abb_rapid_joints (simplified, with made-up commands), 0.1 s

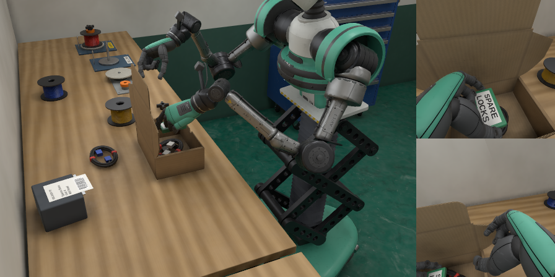R joints 43 27 -17 122 28 -89 74, 564 -124 237, 31 58 -75, 90 -45 3, 26, tips 15 19 125, 15 76 125, 6 44 74, -10 40 66, -22 39 60. L joints 37 20 -28 113 31 -76 56, 544 15 123, 3 -58 -81, -100 -6 0, 51, tips 15 -2 125, 15 -91 126, 6 -45 62, -10 -43 56, -22 -42 51. Torso joints 220. Base. Camera 844 1128 768, -30 -80 -52, -93 36 0
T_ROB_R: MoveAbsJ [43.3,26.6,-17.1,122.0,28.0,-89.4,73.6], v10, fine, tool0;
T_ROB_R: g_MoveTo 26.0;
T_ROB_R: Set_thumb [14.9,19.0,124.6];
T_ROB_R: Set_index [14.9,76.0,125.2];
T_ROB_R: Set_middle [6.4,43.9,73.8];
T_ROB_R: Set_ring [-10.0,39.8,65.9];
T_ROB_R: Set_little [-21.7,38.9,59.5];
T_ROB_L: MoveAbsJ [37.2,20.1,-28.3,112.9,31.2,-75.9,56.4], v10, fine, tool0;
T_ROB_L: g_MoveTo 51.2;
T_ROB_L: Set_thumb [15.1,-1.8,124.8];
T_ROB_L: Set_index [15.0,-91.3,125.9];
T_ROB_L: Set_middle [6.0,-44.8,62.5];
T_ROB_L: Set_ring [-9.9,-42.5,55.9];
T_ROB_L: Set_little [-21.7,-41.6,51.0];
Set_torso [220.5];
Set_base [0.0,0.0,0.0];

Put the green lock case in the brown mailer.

T_ROB_R: MoveAbsJ [44.9,28.5,-10.0,112.7,40.2,-82.9,62.3], v400, fine, tool0;
T_ROB_R: g_MoveTo 15.4;
T_ROB_R: Set_thumb [14.9,27.0,124.7];
T_ROB_R: Set_index [14.9,69.0,125.2];
T_ROB_R: Set_middle [6.4,43.9,74.0];
T_ROB_R: Set_ring [-10.1,39.8,66.0];
T_ROB_R: Set_little [-21.5,38.9,59.6];
T_ROB_L: MoveAbsJ [37.1,20.2,-28.2,112.9,31.3,-75.8,56.3], v10, fine, tool0;
T_ROB_L: g_MoveTo 35.9;
T_ROB_L: Set_thumb [15.5,-18.8,124.8];
T_ROB_L: Set_index [16.5,-73.8,126.2];
T_ROB_L: Set_middle [6.0,-44.9,62.5];
T_ROB_L: Set_ring [-10.1,-42.1,56.3];
T_ROB_L: Set_little [-21.3,-41.6,51.0];
